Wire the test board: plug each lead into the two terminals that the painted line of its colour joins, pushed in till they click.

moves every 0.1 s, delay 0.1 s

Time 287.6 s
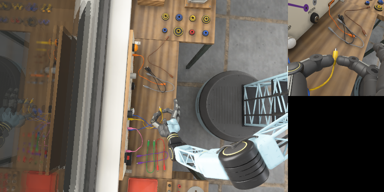C585 R529844257472564572591493542004t500483658i530594676m500511661r470598675e581689213

R482500505496483504500t500512492i500500501m500480486r500498501
R483499504495483503500t500514491i500501499m500477484
R484499504495483503500t500517489i500502499m500473480r500499500e511502483
R485499504496484503500t500518488m500471478e506503490
R487500504497486502500r500499500e495498508
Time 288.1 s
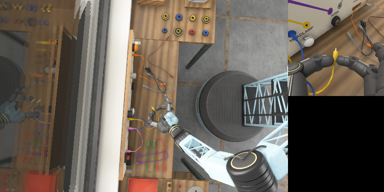C585 R519844259448566554574502568004t500483658i530593677m500511661r470596676e586689205

R486500505496486502500e481491533
R484501506495484502500e474490548
R482500505494483502500
R482500504494483501500
R482499504494482501500
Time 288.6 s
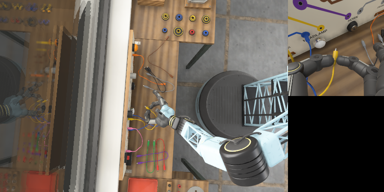C585 R512844261435567536555509583004t500483658i530594676m500511661r470595676e578686219

R481499505494482501500
R481500505493482501500
R478500504494485501500
R476501505496488501500
R477501503
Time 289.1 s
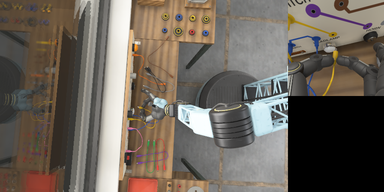C585 R503845262428569508527518595004t500483658i530594676m500511661r470595676e569684245

R481501503498497500500t500520487m500469477
R489500501499499500500t500518489i500499500m500472480r500499500
Rt500516490i500499501m500475482r500498501
Rt500515491i500498501m500476484r500498501
R500500500t500512493i500497502m500481488r500497501
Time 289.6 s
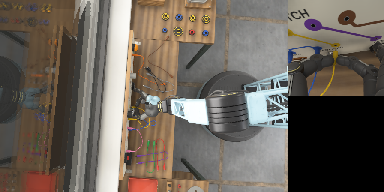C585 R494845263427569500519520596004t500484658i530594676m500511661r470594677e567685252

Rt500510494i500498501m500483489r500499500
Ri500501500
Ri500502499r500502499
R497500500
R493501500
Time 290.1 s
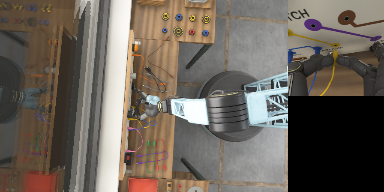C585 R493845263427568500519520596004t500484659i530593677m500511662r470592677e567685253

R492500500
R494499501500499501500
R497498501500500503500
R499499502500500507500t500512493i500501499m500480487r500502500
R499501501500501511500t500514492m500477485
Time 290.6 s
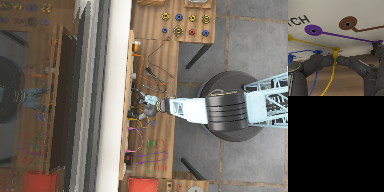C585 R491845263425566500518521596004t500484659i530594677m500511661r470593677e567686253

R500502501500501513500t500516490m500475483
R500501501500501515500t500518489m500472480
R500501501499501515500t500520487m500470477
R500502501499502515500m500469476
R499502501499502515500t500520486e498534493
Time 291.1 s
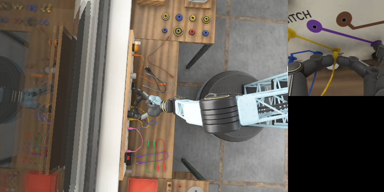C585 R491845263412547501514526596004t500484659i530594676m500511661r470595677e565697251

R499502501499502516500
R499502502499502516500
R499502502499503515500
R499502502499503515500
R499502501499503515500
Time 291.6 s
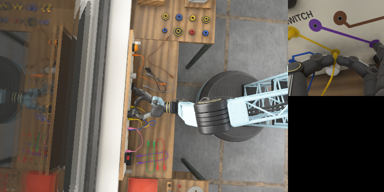C585 R491846264403522504511531595004t500484659i530594676m500511661r470595677e564714250

R499502501499504515500
R498501501499505513500
R498501501499505511500
R498500501499504508500
R498500502500502505500e502511498
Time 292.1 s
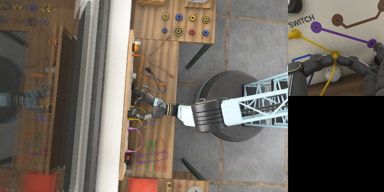C585 R492846264401500510510535593004t500484659i530594676m500511661r470595677e565730250

hold
R498500501
hold
R496500501
R493500502
R490499502
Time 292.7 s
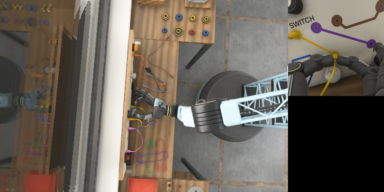C585 R492846264401497511510535593004t500484659i530594676m500511661r470595677e566733249

R488499503
R488499503
R491499502
hold
hold
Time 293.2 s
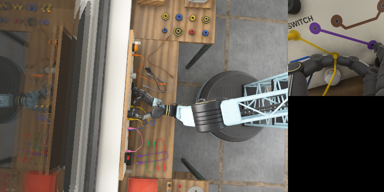C585 R490846264401497511510535593004t500484658i530594676m500511661r470595677e566733250

R496500501t500511494m500482490
R498500500499500500500t500501500m500499500
R499500500t500499500m500501500
R500500500t500500499m500499500
R505498500500499498500t500499500m500501500
R509497500499498495500t500499500i500502499m500501500r500502499
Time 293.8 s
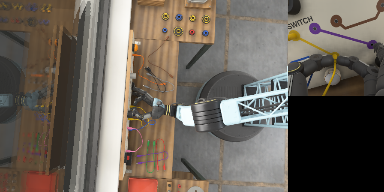C585 R490846264401498511510535593005t500483658i530594676m500511661r470595677e566733250

R510496501499496490500t500496500i500504498m500505500r500504498
R509496501499495486500t500493500i500514493m500509500r500514492e497466498
R507495502498494485500t500491500i500520489m500511499r500517490
R508496501498494484500t500494500i500517490m500508499r500518489
R508496502498494483500i500515490m500504499r500516489
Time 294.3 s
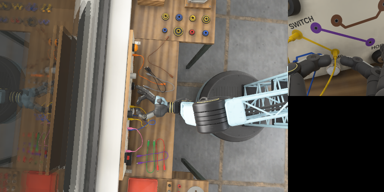C585 R495844265402518503509536593021t500476658i530610668m500520661r470609669e564719250

R507495501498494483500t500500499i500511492r500512491
R507495501498494483500i500508494r500507494
R507495501499494484500e502464508
R506496502499494487500i500502498r500503497e503469505
R505497501499496490500t500500501i500502498
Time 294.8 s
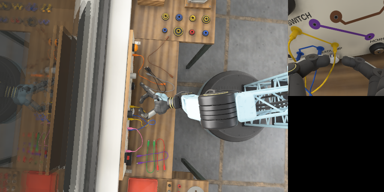C585 R499843265411545492510535593024t500475657i530623659m500522660r470623659e564699255

R503499501499498494500
Rr500503497
R500500500r500504496
hold
R502498500
R513491501
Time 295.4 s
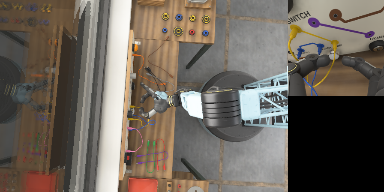C585 R500842265415551489510536593024t500475658i530622659m500522660r470622660e565693256

R526485504501500500500r500503497
R535485509503501499500e504484493
R536491515506503498500
R524507521511505496500
R511523527515507495500
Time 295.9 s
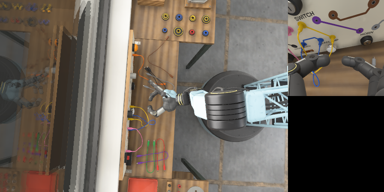C585 R514837269416553493512531594024t500475658i530622659m500522660r470621660e567686254

R503531529516508494500r500503497
R502532528516509493500i500503497e501525474
R502531528515510493500e503527469
R502530526515509493500r500503497e504528470
R502526523513508493500
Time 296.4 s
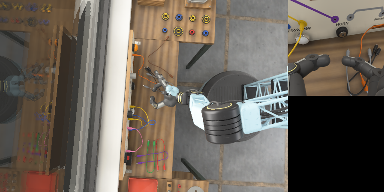C585 R517851284423560519527504596024t500475658i530622659m500522660r470620661e567697243

R501519517510507494500i500504496
R501510510r500503497
hold
R500501501r500503497
Rr500507494
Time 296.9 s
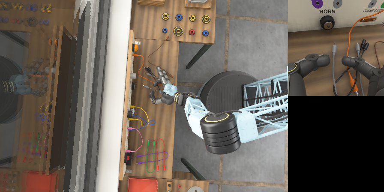C585 R518859292429562534535488593024t500475658i530622659m500522660r470618662e568705236

hold
hold
R492504503r500503497
R484509506500501500500
R480513507
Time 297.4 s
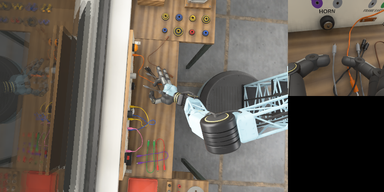C585 R516860292430562535535488593024t500475658i530622659m500522660r470624657e568706237

R483514505
R489512503e499514499
R496511502500501500500e500511498
R499506500
hold
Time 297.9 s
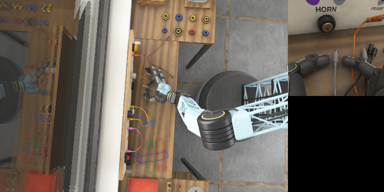C585 R509866294430562536537488592024t500476658i530622659m500522660r470625656e567713238

Rt500503501i500503498m500496500
Rt500504501m500495500
Rm500495500
Rt500504500m500495500
Rt500503500m500495500
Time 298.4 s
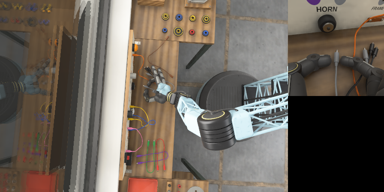C585 R509866294430562536537488592017t500478658i530624657m500518660r470626656e567713238

Rt500503500m500495500
R501503501500500500500t500503500m500495500
Rt500504500m500495500
Rm500495500
Rt500504501m500501500
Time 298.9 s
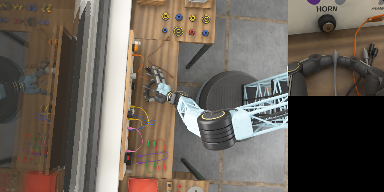C585 R509867294430562536536488592007t500482657i530625657m500512660r470626656e567713238

Rt500502499i500499501m500495497r500498502
Rt500509495i500494505m500484490r500493506
Rt500514490i500493506m500473481
Rt500517489i500492506m500471478r500493506
R500498501t500518488i500492506m500470478r500493506
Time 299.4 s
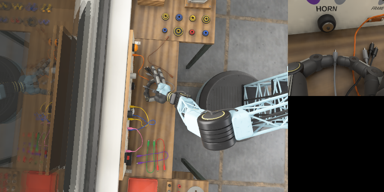C585 R509867294430562536537487592005t500483658i530620660m500511660r470625657e567713238

R500490501i500492506r500493506
R499483500i500492505r500492506
R500481500t500517489i500492505m500472480r500492506
R501486500t500514491i500492505m500476484r500492506
R500493501t500511493i500492505m500481488r500492505
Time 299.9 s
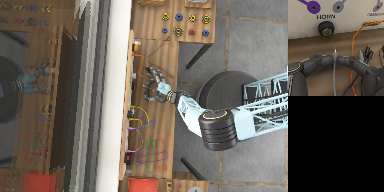C585 R509861294430562536537488592004t500483658i530608669m500511661r470616664e567707239

Rt500509494i500492505m500485490r500492505
R500500500i500491504r500492505
Ri500493503r500492505
R501494500500499501500t500509495r500492505e501496497
R503483501500498502500i500498501r500493504e501487500
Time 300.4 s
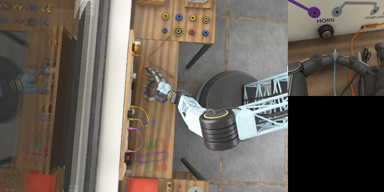C585 R509859294430562536537488592004t500483658i530596676m500511661r470604672e567705239

R505473502499497503500e501479504
R506469503499496504500
R506469503499496505500t500510494m500483489r500499500
R505469502499497504500t500512493m500480487
R505469502498497504500t500514491m500478484r500499500e502475507
